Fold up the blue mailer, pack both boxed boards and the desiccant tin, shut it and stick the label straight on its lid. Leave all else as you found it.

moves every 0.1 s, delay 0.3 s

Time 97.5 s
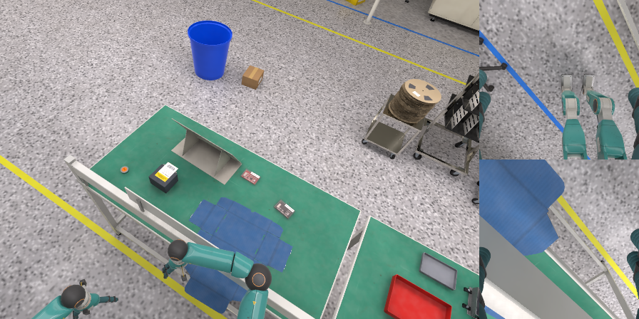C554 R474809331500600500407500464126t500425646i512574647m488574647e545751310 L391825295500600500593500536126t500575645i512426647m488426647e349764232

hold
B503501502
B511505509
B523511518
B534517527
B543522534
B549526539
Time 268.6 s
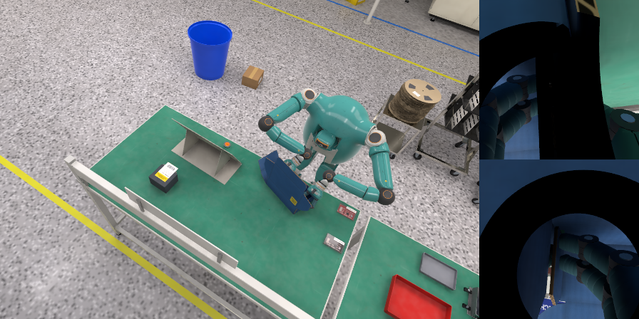C554 R593854480429560463553509416000t500491645i512506645m488505646e572795534 L630854432446567449560487421006t500507644i512484646m488486645e727805427

L503514500
L503514500
hold
L503514500
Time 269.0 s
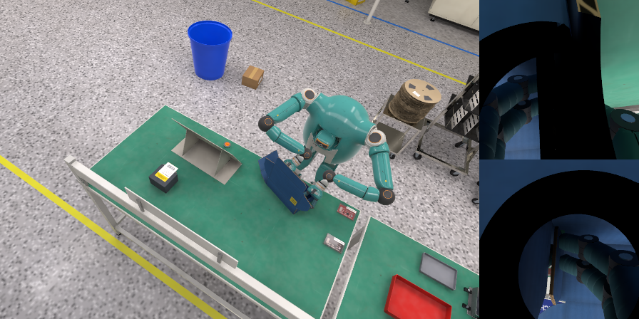C554 R593854480430561463553509416000t500491645i512506645m488505646e572795534 L630854432447568449559487421006t500507644i512484646m488486645e727805427

hold
hold
L503515500
L503517500
L503518500
L503520500
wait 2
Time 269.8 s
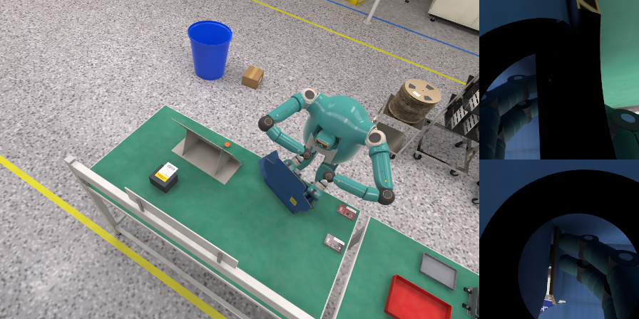C554 R593854480430561463553509415000t500491645i512506645m488505646e572795534 L630854432446567449559487420006t500507644i512484646m488486645e727805427

L504522500
L504523500
L504524500
L504526500
Rm500487493
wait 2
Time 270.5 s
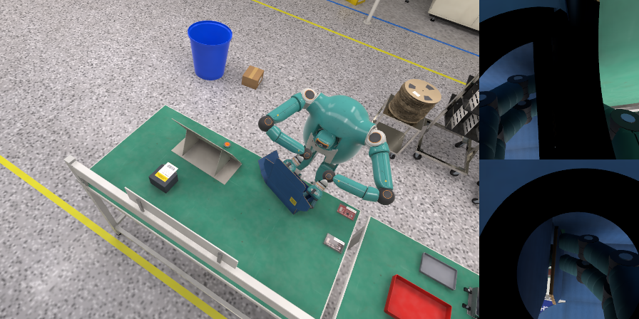C554 R593854480430561463552510415000t500491645i512506645m488505646e572795534 L629854432446566448559486420006t500507644i512484646m488486645e727805427

L505528501
L505529501
hold
L505529501498499505500
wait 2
L505531501
hold
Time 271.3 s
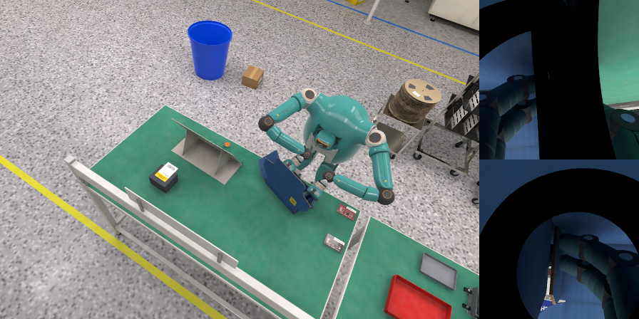C554 R593854480430561463552510415000t500491645i512506645m488505646e572795534 L629854431445565448559486420006t500507644i512484646m488486645e727805427

L506532501
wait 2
L505526501502498502500t500496498i500503499m500502499
L504520502506498500500t500501500i500501500m500501500
Re501495497 L502513502507498500500t500501500i500498500m500498500e502500500
L499503500504499500500t500502500i500496500m500497500
R498500499e503492495 L499498500505499498500t500503500i500494501m500495500
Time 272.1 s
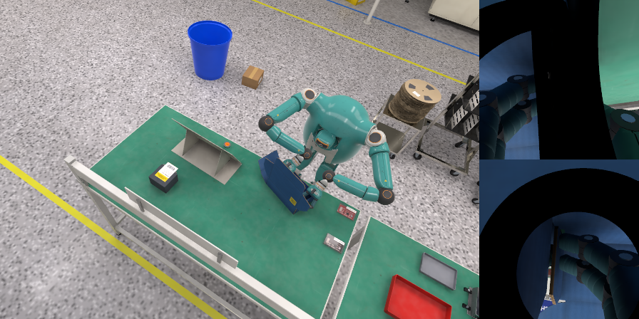C554 R593854480430561463553510415000t500491645i512506645m488505646e572795534 L630855432447569451559488420006t500508644i512484646m488486645e727804427

Re503490495 L497494501507499495500t500512500i500489501m500491501
L497494500509499490500t500514500i500490501m500491501
Ri500490496 L497498499512499485500t500511500i500491500m500493501
R500502500 L497501500514499482500t500504500
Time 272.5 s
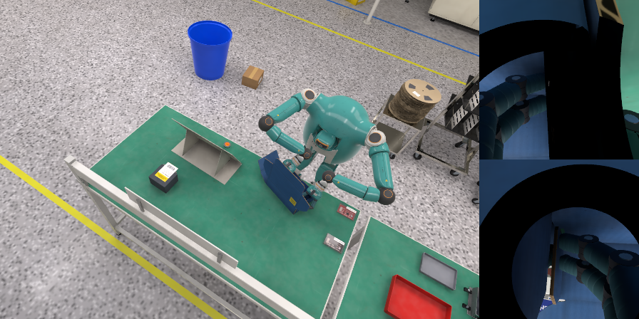C554 R593854480429560463553510416000t500491645i512506645m488505646e572792532 L629855433453577458560494420015t500512645i512480646m488482645e724800426

L497501500514498481500i500497500
L496502500514498481500i500501500
L496502500513499483500i500504500
L498502500508500489500i500506500
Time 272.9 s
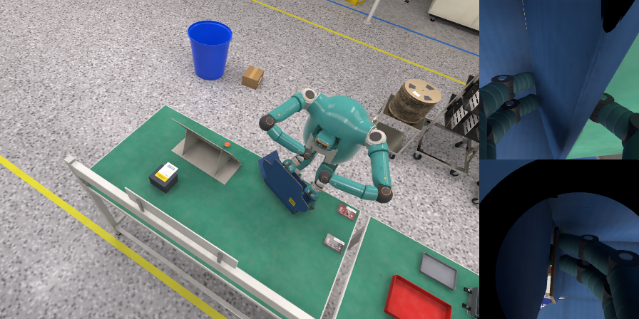C554 R593854480429560463553510415000t500491645i512506645m488505646e572791532 L629853433473592473560494420036t500524645i512469646m488474646e714795426

Li500507500
hold
Lt500500501i500505500
Li500505500m500502500
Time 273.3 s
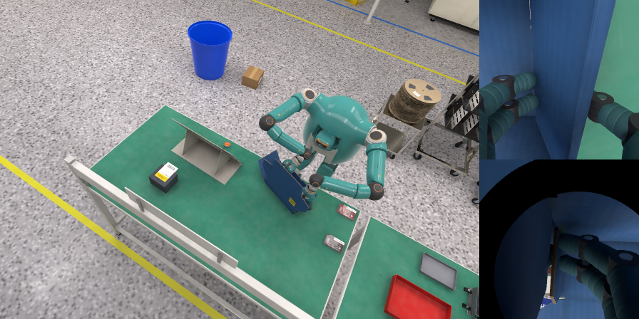C554 R593854480429560463553510415000t500491645i512506645m488505646e572791532 L628854433493599487560493420034t500524645i512472647m488473646e705793428

Li500505499m500504500
Li500505499
hold
hold
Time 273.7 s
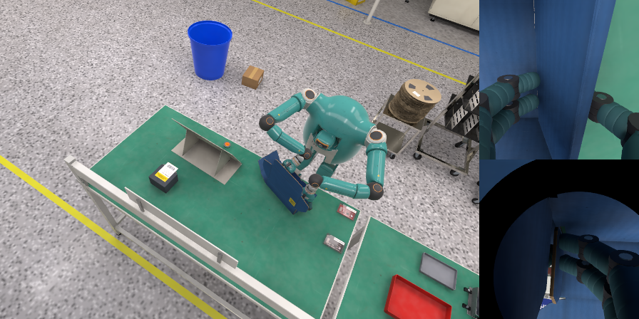C554 R593854480429560463553510416000t500491645i512506645m488505646e572791532 L628854433493599486560493420032t500524646i512476647m488474646e706793428

Li500504499
R500501500501500500500
R499501500502500498500
R499500500503500496500
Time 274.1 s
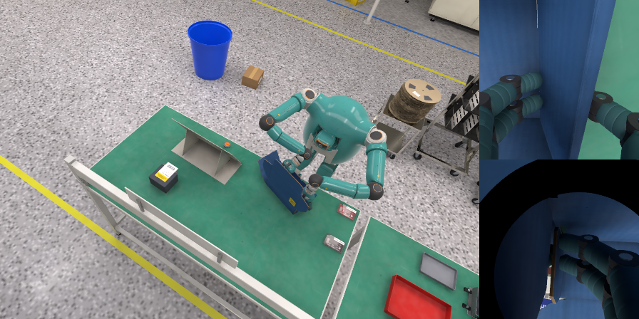C554 R593854480429560463553510416000t500491645i512506645m488505646e572791532 L628854433493599486560493420030t500524646i512477647m488477646e706793428

R499500500504500495500
R499501500503500496500
Li500502499
R500502500
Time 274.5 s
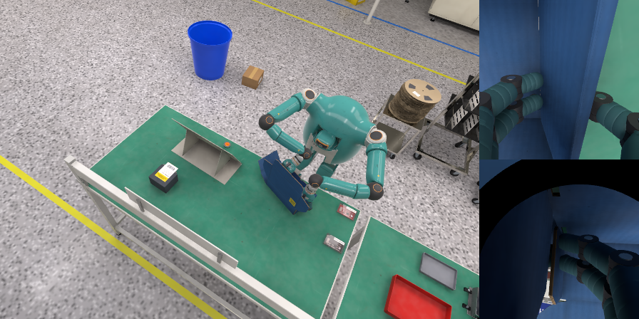C554 R593854480432565465553510416000t500491645i512506645m488505646e571790534 L628854433493599486560493420029t500524646i512478647m488477646e706793428

hold
hold
L501501498501500501500t500494500i500500501m500505500
L501501496
L501501496502500501500t500494500m500505500
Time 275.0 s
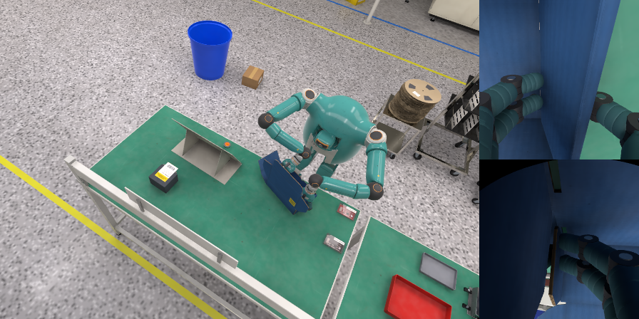C554 R593853480434567466554510416000t500491645i512506645m488505646e571789534 L628854433493599486560493420029t500524646i512478646m488477646e706794428

L501500498502500502500t500494500m500499500
L501500498t500494500
L501501498t500494500
L501501498501500500500t500494499i500500499
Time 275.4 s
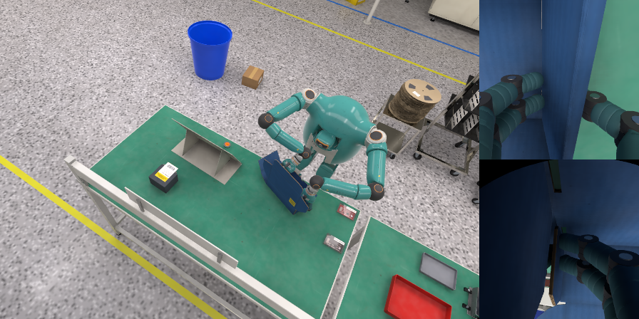C554 R593853480434567466554510416000t500491645i512506645m488505646e571790534 L629854432491599489560496420021t500517646i512478647m488479647e708794427

L502501498502500501500t500495498i500506498m500506498
L501501498t500488494i500514496m500514496
L501501498502500501500t500482490i500520493m500520493
L501501499t500482490i500517494m500517494
